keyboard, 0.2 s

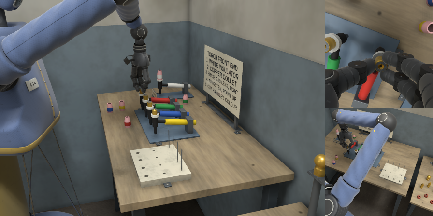R -109 472 1440, 0 100 0, -53 0 85, 7, tips 0 -16 176, 15 14 178, -15 13 177. Base. Camera 611, -1 37 93, 100 2 0

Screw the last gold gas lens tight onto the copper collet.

> a1 r1 s1 e21 x7
